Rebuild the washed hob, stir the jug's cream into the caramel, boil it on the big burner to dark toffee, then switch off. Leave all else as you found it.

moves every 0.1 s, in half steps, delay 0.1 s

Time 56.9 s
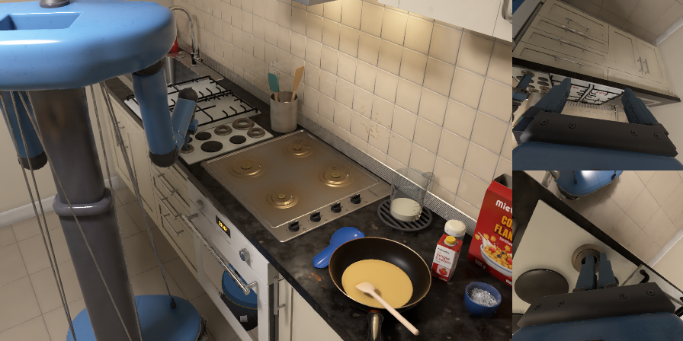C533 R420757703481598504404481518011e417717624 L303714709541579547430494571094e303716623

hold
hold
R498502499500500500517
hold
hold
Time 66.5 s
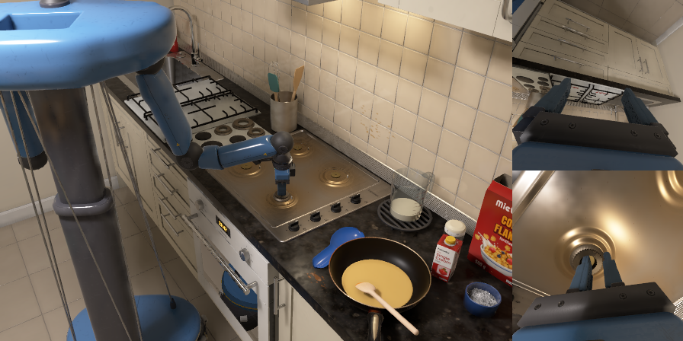C533 R519757620500598519500481598027e441713614 L303714709541579547430495571094e303716623

R499492497
R499472497
R496462514498494499480
R489468552497486501500
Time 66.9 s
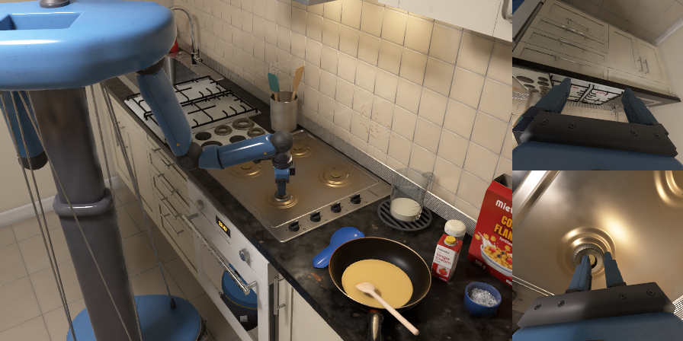C533 R519754620500598519500481598026e441713614 L303714709541579546430494571094e303716623

R482480585496480500500
R480492599495476497500
R480498603497476498500
R480498603497476498500
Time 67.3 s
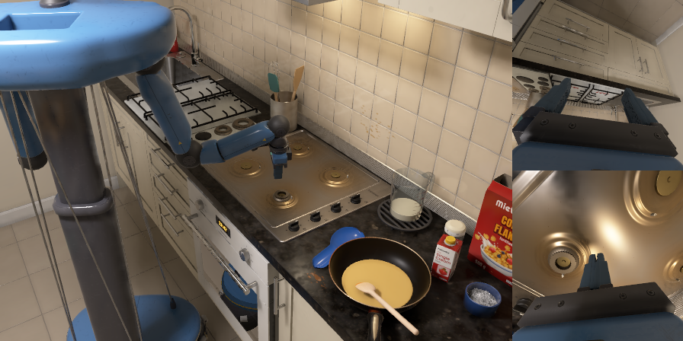C533 R516749635499599516486484598002e440714618 L303714709541579547430494571094e303716623

R481500602497476498500
R482500600497476498500
R481498602497476498500
R480500603497474498500
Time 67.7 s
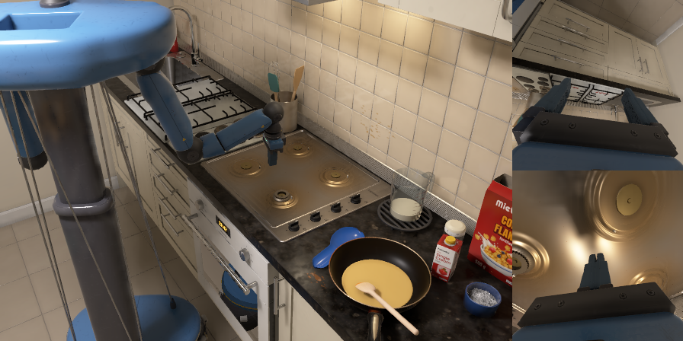C533 R511749658498599512468488594002e440713625 L303714709541579547430494571094e303716623

R481498602497474498500
R481498602497476498500
R481498602497476498500
R481500602497476498500
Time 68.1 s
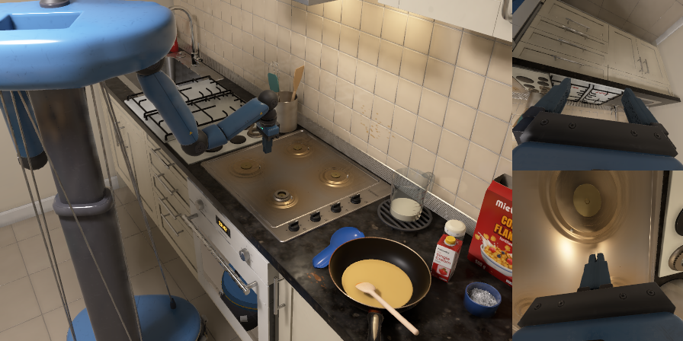C533 R507749681498600508450492586002e443711634 L303714709541579547430494571094e303716623

R481500602497476498500
R481498602497476498500
R482498600497476498500
R481498602497476498500
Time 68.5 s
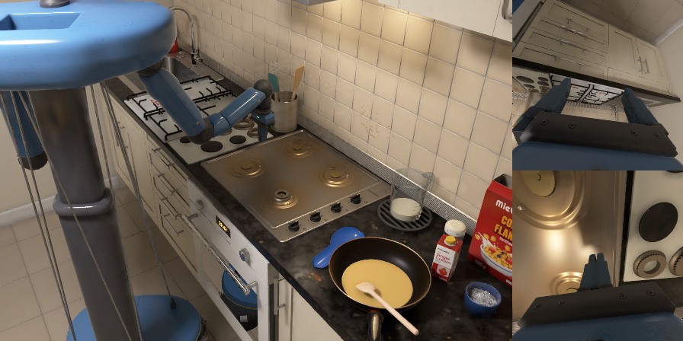C533 R503749701498600505437495577002e447705647 L303714709541579547430494571094e303716623

R480498599497476498500
R483498595497478498500
R485498580498482499500
R490498557500486500500
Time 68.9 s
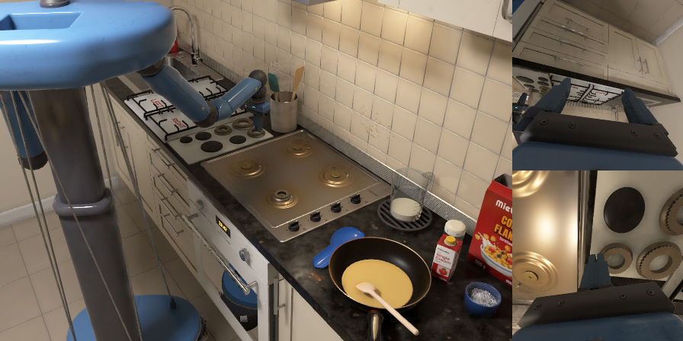C533 R499749723499600501424499564002e451696662 L303714709541579547430494571094e303716623

R495498535500490500500
hold
R499498502501500498500
hold
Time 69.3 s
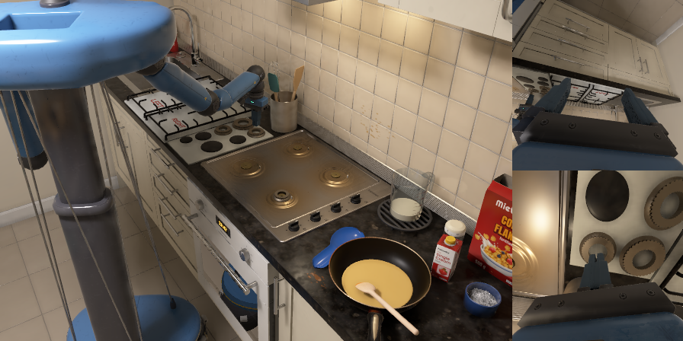C533 R497749735499600499418500557002e452690669 L303714709541579546430495571094e303716623

hold
R500514500
R500528500
R500530500502498501500
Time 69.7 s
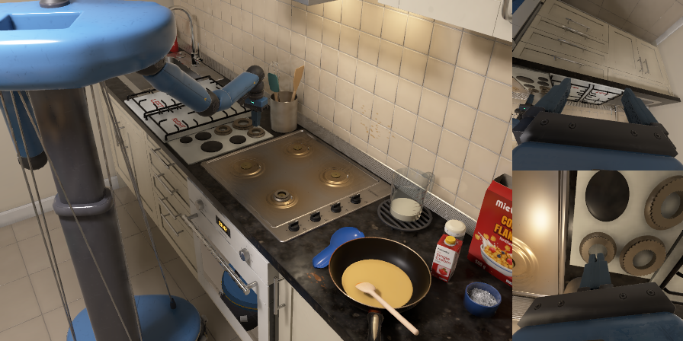C533 R497750734500600500418500557002e451691669 L303714709541579547430495571094e303716623

R500526500
R499522497
R498516499500500500520
R500510500
